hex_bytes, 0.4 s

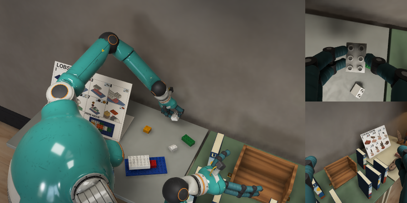R 313 903 683, 86 21 46, 46 4 -89, 126, tips 0 -75 146, 12 74 147, -12 74 147. L 190 1324 1338, 42 89 20, 86 -31 -40, 25, tips 0 21 144, 12 -21 146, -12 -21 146. Base. Camera 1439, 4 68 73, 100 -6 0

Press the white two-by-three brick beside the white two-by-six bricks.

8008008008008008000008008008008008008008008008004E78C75346838C9BD3EB0800800800800800800800800800800800800
